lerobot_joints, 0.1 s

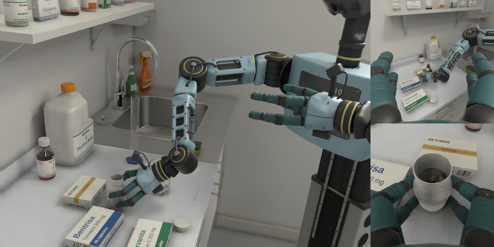R joints 88 32 -124 90 27 -72 -149, 621 -257 42, 70 -43 -56, -52 -85 0, 41, tips 19 -28 131, 19 29 131, -19 28 131, -19 -28 131. L joints 31 41 0 125 -73 64 -117, 437 107 427, 28 -96 -7, -96 -28 -6, 112, tips 19 66 131, 19 -66 131, -19 -66 131, -19 66 131. Torso joints 783. Camera 985 607 666, -51 -76 -39, -84 53 7
{"right_j1.pos": 87.6, "right_j2.pos": 31.8, "right_j3.pos": -124.3, "right_j4.pos": 90.2, "right_j5.pos": 26.8, "right_j6.pos": -72.0, "right_j7.pos": -148.7, "right_grip.pos": 36, "right_thumb_x.pos": 18.6, "right_thumb_y.pos": -27.9, "right_thumb_z.pos": 130.6, "right_index_x.pos": 18.6, "right_index_y.pos": 29.1, "right_index_z.pos": 131.0, "right_middle_x.pos": -18.6, "right_middle_y.pos": 28.4, "right_middle_z.pos": 131.1, "right_ring_x.pos": -18.6, "right_ring_y.pos": -28.1, "right_ring_z.pos": 130.7, "left_j1.pos": 31.0, "left_j2.pos": 40.6, "left_j3.pos": 0.3, "left_j4.pos": 124.9, "left_j5.pos": -73.0, "left_j6.pos": 64.3, "left_j7.pos": -116.6, "left_grip.pos": 100, "left_thumb_x.pos": 18.6, "left_thumb_y.pos": 66.1, "left_thumb_z.pos": 131.0, "left_index_x.pos": 18.6, "left_index_y.pos": -66.2, "left_index_z.pos": 131.0, "left_middle_x.pos": -18.6, "left_middle_y.pos": -66.2, "left_middle_z.pos": 131.0, "left_ring_x.pos": -18.6, "left_ring_y.pos": 66.2, "left_ring_z.pos": 131.0, "t1.pos": 783.5}

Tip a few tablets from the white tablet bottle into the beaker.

{"right_j1.pos": 87.4, "right_j2.pos": 31.9, "right_j3.pos": -124.4, "right_j4.pos": 90.2, "right_j5.pos": 26.6, "right_j6.pos": -71.9, "right_j7.pos": -148.5, "right_grip.pos": 23, "right_thumb_x.pos": 18.6, "right_thumb_y.pos": -17.4, "right_thumb_z.pos": 128.5, "right_index_x.pos": 18.6, "right_index_y.pos": 12.4, "right_index_z.pos": 126.3, "right_middle_x.pos": -18.6, "right_middle_y.pos": 11.2, "right_middle_z.pos": 126.8, "right_ring_x.pos": -18.6, "right_ring_y.pos": -11.5, "right_ring_z.pos": 126.6, "left_j1.pos": 31.0, "left_j2.pos": 40.5, "left_j3.pos": 0.3, "left_j4.pos": 125.0, "left_j5.pos": -72.9, "left_j6.pos": 64.3, "left_j7.pos": -116.7, "left_grip.pos": 100, "left_thumb_x.pos": 18.6, "left_thumb_y.pos": 66.1, "left_thumb_z.pos": 131.0, "left_index_x.pos": 18.6, "left_index_y.pos": -66.2, "left_index_z.pos": 131.0, "left_middle_x.pos": -18.6, "left_middle_y.pos": -66.2, "left_middle_z.pos": 131.0, "left_ring_x.pos": -18.6, "left_ring_y.pos": 66.2, "left_ring_z.pos": 131.0, "t1.pos": 783.6}
